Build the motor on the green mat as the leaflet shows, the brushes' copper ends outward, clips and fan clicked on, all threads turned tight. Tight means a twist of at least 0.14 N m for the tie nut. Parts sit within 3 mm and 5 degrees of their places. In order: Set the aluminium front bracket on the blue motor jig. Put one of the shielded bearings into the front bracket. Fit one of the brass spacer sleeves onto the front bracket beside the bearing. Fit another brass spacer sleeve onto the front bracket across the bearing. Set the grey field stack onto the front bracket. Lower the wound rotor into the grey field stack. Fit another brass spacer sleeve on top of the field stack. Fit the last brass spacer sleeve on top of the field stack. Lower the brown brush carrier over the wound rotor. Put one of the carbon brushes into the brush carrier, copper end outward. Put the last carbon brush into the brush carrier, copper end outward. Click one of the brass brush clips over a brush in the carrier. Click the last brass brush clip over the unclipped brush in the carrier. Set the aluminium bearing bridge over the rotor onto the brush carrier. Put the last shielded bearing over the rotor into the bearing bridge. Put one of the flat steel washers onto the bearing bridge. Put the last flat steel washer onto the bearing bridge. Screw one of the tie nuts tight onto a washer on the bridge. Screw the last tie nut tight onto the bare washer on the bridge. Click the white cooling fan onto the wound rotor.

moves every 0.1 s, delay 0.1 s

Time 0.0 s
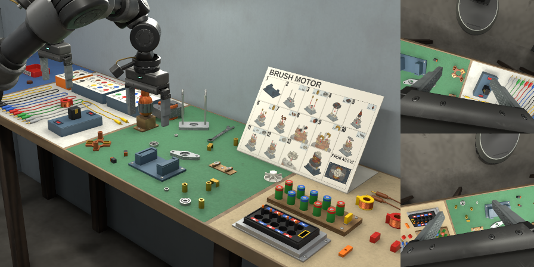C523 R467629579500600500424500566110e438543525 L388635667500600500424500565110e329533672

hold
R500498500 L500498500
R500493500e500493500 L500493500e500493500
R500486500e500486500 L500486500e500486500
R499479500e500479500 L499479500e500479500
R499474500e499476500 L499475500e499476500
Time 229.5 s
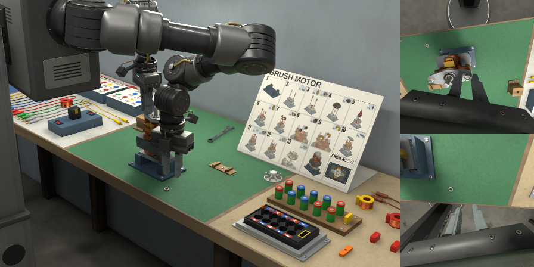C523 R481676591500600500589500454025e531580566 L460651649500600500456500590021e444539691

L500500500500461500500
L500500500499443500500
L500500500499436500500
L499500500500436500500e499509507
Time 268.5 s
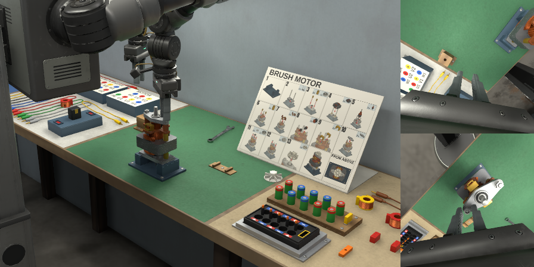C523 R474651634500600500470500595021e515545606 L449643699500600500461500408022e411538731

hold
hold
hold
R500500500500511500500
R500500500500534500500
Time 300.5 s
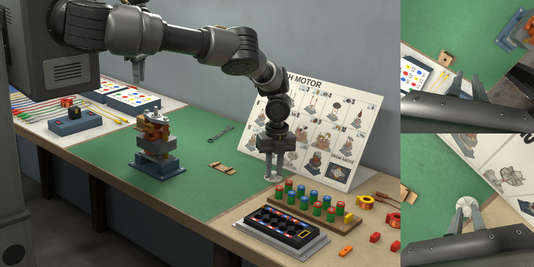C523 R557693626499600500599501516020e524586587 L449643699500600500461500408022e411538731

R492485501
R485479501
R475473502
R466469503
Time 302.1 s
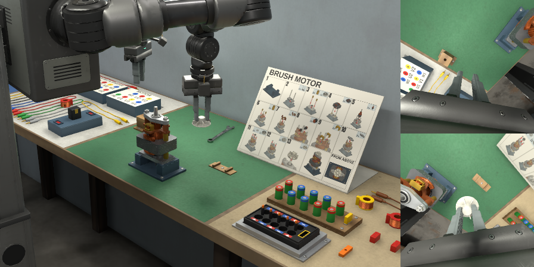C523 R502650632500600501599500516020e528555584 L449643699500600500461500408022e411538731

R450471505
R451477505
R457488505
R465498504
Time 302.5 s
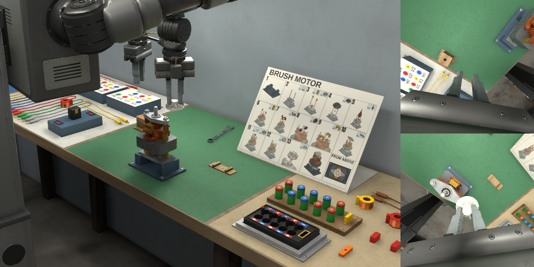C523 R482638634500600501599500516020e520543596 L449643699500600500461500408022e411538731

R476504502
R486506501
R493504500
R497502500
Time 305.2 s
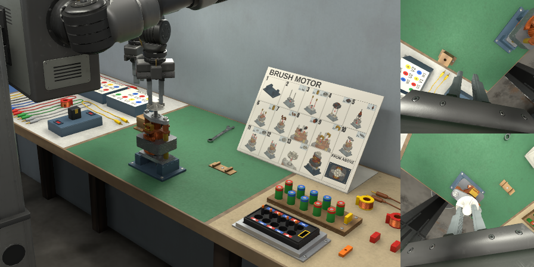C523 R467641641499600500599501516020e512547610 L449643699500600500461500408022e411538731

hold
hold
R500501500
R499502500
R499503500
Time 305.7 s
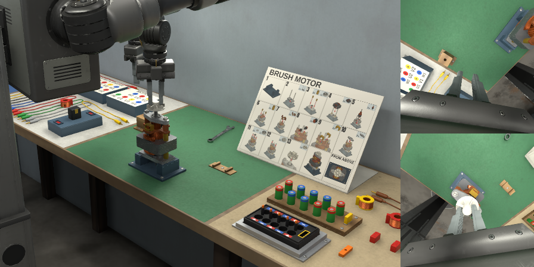C523 R467642642499600500599501516020e512547610 L449643699500600500461500408022e411538731

R500504500
R500506500
R500506499
R500506499
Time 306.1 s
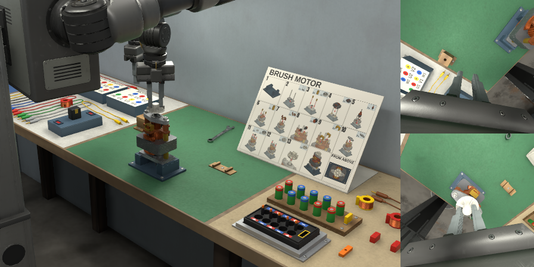C523 R467643642499600500599501516020e512549610 L449643699500600500461500408022e411538731

R500505500
R500507500
R500510500
R500512500500500500500
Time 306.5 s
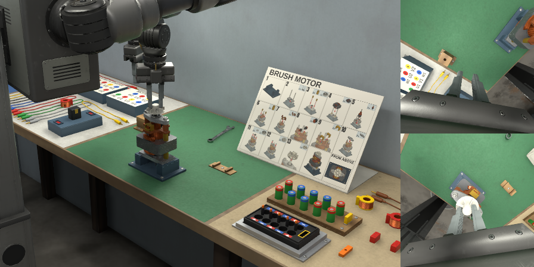C523 R467644642500600500599500516020e512550610 L449643699500600500461500408022e411538731

R500514500
R500515500
R500516500
R501501501
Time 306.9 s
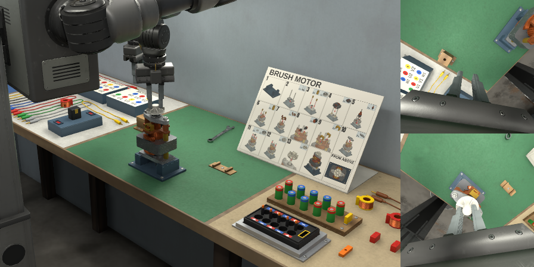C523 R467645641500600501599500516020e512550610 L449643698500600500461500408022e411538731

hold
hold
hold
hold
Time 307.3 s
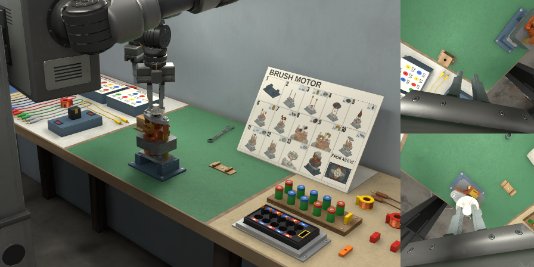C523 R467644642499600500599500516020e512550610 L449643699500600500461500408022e411538731

hold
R499500500
R500499499
hold
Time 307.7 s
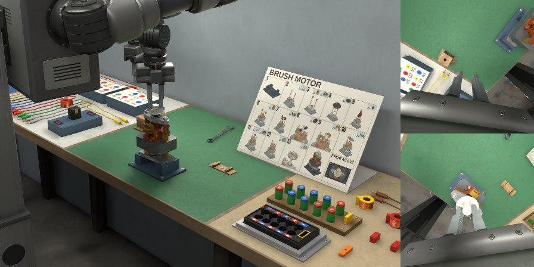C523 R467644642500600500599500516020e512550610 L449643699500600500461500408022e411538731

hold
R499499500
hold
hold
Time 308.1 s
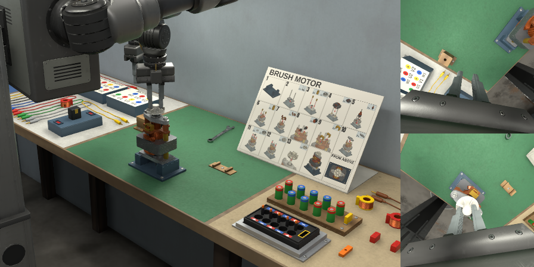C523 R467644641500600501599500516020e512550610 L449643699500600500461500408022e411538731

hold
R500499500500500500510
hold
hold
R499499499
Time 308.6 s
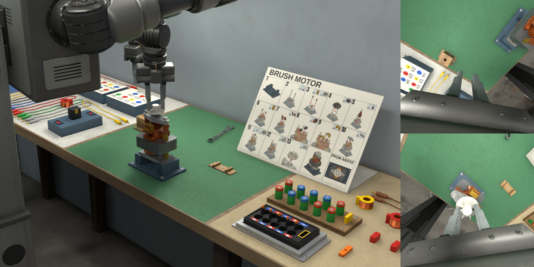C523 R467644642500600500599500516030e512550610 L449643699500600500461500408022e411538731

hold
R500500500
hold
hold
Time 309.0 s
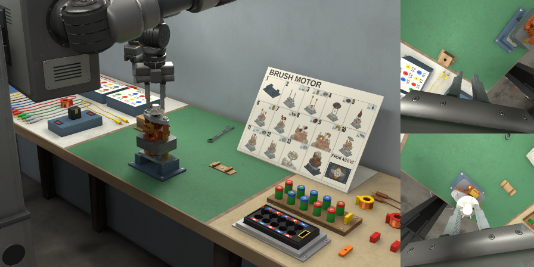C523 R467644641500600500599500516030e512549610 L449643699500600500461500408022e411538731

hold
R500496500500500500540 L500500500500500500540
R500491499500500500540 L500500500500500500540
R500480498500500500540 L500500500500500500540
R498471496500500500540 L500500500500500500540
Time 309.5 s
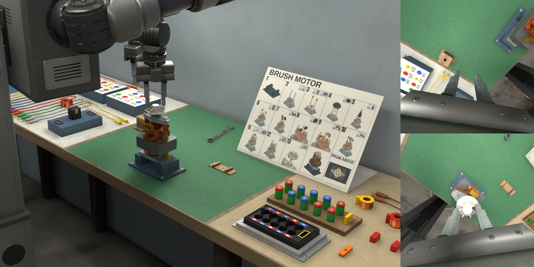C523 R467643641500600500599500516043e512548610 L449643699500600500461500408041e411538731

R496464491500500500540e496459490 L500500499500500500540
R494462485500500500538e494453487 L499500499500500500540
R492466479e495460486
R490474476e498473486
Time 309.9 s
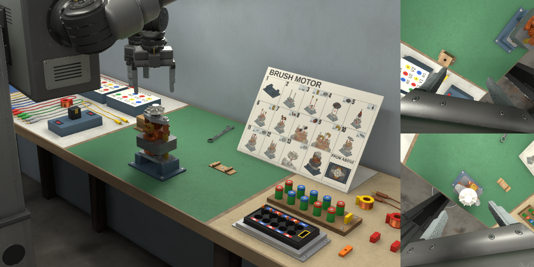C523 R466630638500600501599500516101e511534606 L449643699500600500461500408099e411538731

R491484477
R493491481
R495496488
R497499494
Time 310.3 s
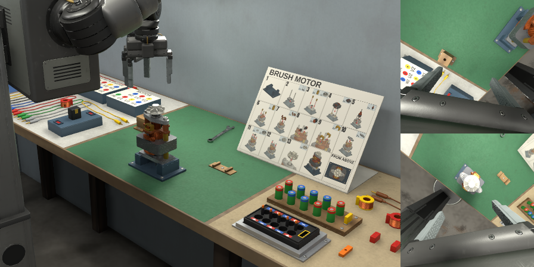C523 R462622629500600501599500516110e510526602 L449643699500600500461500408110e411538731

hold
hold
hold
hold
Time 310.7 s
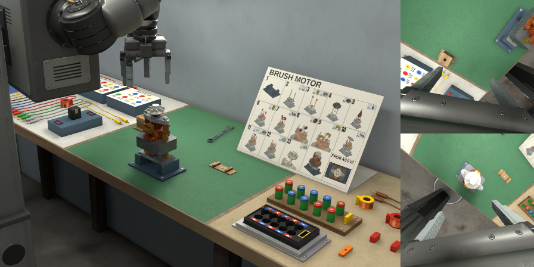C523 R461622628500600501599500516110e510526602 L449643699500600500461500408110e411538731

hold
hold
hold
hold
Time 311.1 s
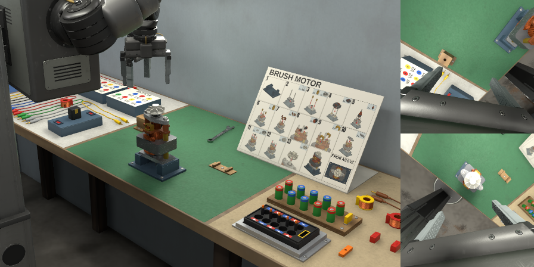C523 R462622628500600500599500516110e510526602 L449643699500600500461500408110e411538731

hold
hold
hold
hold
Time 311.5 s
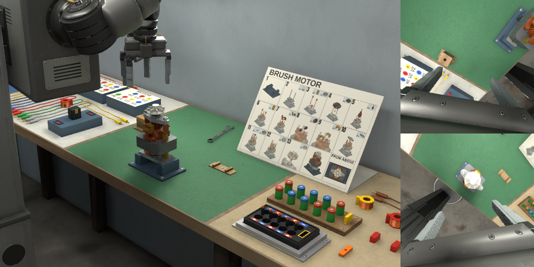C523 R461622628500600500599500516110e510526602 L449643699500600500461500408110e411538731

done
